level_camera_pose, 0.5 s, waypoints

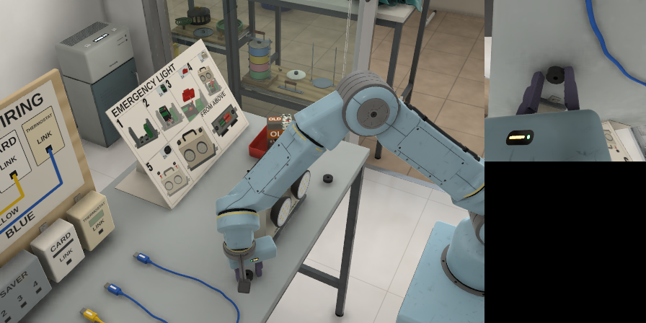R -43 914 705, 0 100 0, -95 0 -31, 34. Camera 928, -3 64 77, 100 4 0
R489729426500600500405500469034

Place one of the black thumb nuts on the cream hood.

R489728426500600499405499469013
